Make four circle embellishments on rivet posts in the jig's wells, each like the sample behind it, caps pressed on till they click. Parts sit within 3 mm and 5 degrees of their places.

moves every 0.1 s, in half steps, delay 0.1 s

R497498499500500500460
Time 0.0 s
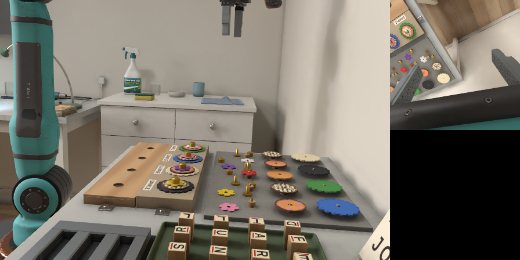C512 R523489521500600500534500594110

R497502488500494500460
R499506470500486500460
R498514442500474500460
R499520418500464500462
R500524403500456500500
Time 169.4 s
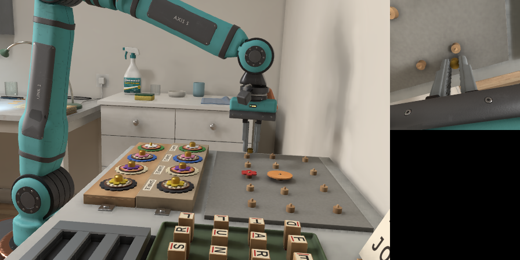C512 R535559481500600500402500518014

R416446500500496500500
R392464500500496500500
R375484501500494500500
R369494501
R366498500500494500500
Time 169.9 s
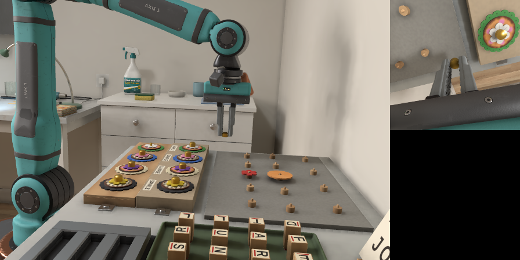C512 R516551481500600500401500515014

R366498500
R366498500500494500500
R366500500
R373504502501494502500
R386510501
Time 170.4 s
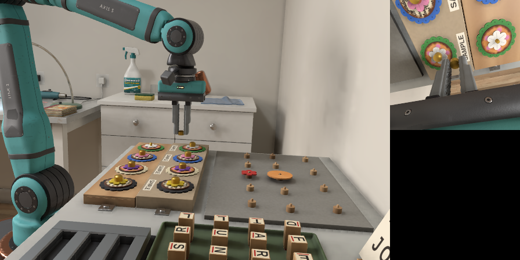C512 R489551482501600500401501512014

R408520501501496502500
R431526500
R460520501
R481510501
R494502500
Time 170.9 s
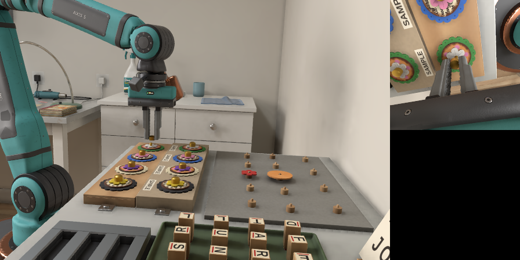C512 R473555482500600500400500510014

hold
hold
R498502501
R498504501
R498508501
R500510500
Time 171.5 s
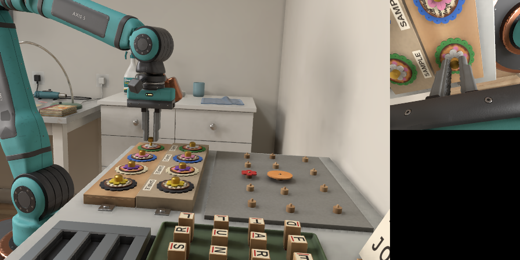C512 R473556482500600500400500510014

R500510500
R498510501
R498506501
hold
hold
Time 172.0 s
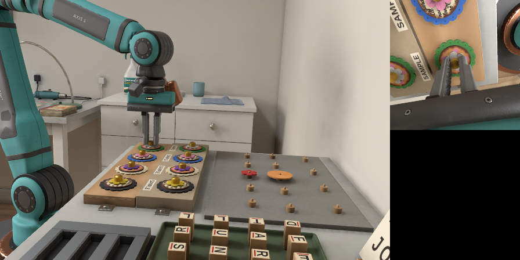C512 R473558482500600500400500510014

R498500501500500500510
R498500501500500500509
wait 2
R498494501
R498482501
R498470501
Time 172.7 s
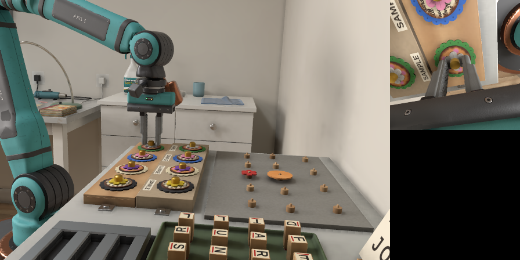C512 R473558482500600500400500510023

R498470501
hold
hold
R498496501
R498498501500500500477
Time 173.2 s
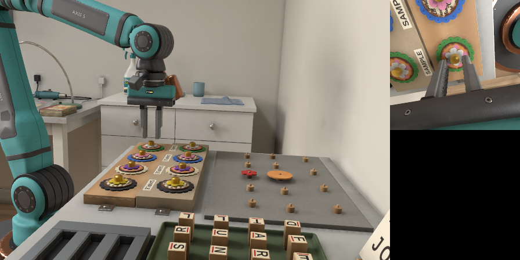C512 R473554482500600500400500510023

hold
R498498501
hold
R498498501
R498504501
R498512501
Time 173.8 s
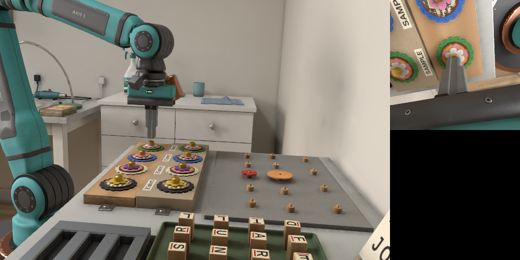C512 R473554482500600500400500510000

R498520501
R498524501
R498526501
R498534501
R498534501
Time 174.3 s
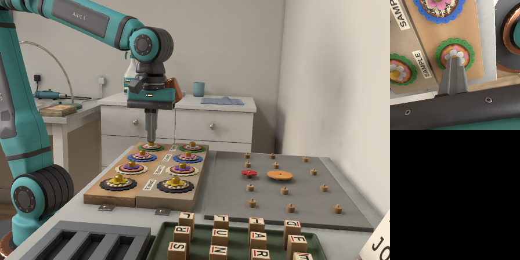C512 R473556482500600500400500510000

hold
hold
R498504501
R497474499501500502540
R499436492500500500540
R498400484500500500540
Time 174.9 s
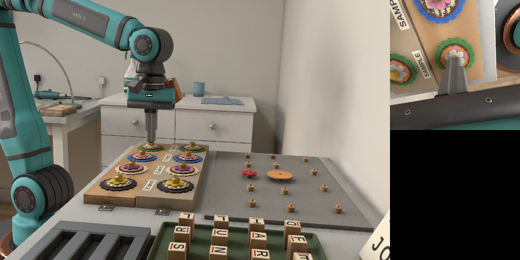C512 R473556482500600500400500509001

R494376470500500500540
R494372457500500500540
R493376445500500500540
R494388438500500500529
R494410442
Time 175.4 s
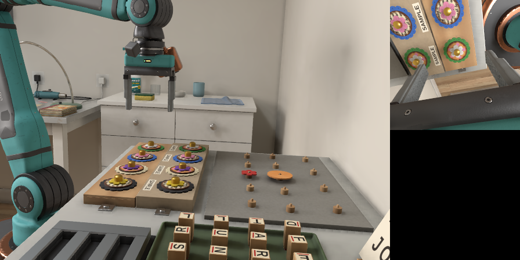C512 R472533475500600500400500509101

R494434453498500501500
R494460470
hold
hold
hold
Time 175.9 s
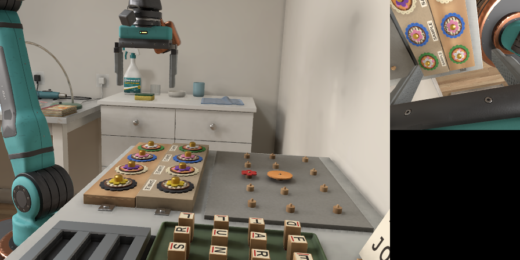C512 R471520467500600500400500509110

hold
hold
hold
hold
hold
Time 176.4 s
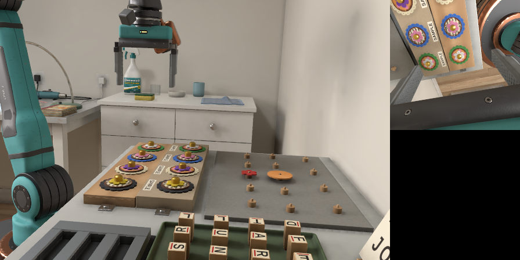C512 R471520466500600500400500509110

hold
hold
hold
hold
hold
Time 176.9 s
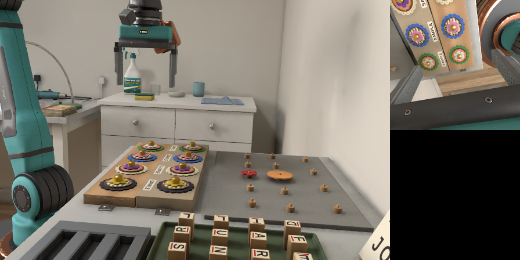C512 R471520466500600500400500509110

done
